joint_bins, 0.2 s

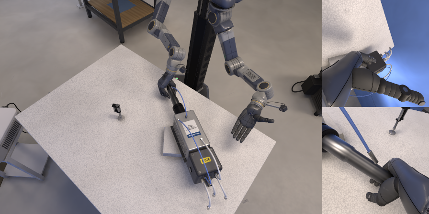R joints -38 67 -47 41 17 -77 91, 504 288 933, -6 38 -92, 95 -25 -16, 22, tips 15 16 125, 21 53 126, 4 53 126, -12 54 122, -28 58 109. L joints 82 46 -22 66 77 -57 118, 468 713 1088, 90 15 42, -40 -14 91, 96, tips 81 28 94, 21 -106 124, 4 -106 125, -13 -106 122, -28 -102 103. Torso joints 592. Camera 999 769 1849, -37 -41 -83, -75 66 0

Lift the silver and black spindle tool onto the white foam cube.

140 130 129 118 137 155 87 0 129 145 124 127 121 124 128 126 126 128 126 128 128 126 128 126 125 124 119 135 136 118 255 128 128 128 128 128 128 128 128 128 128 128 128 128 128 128 128
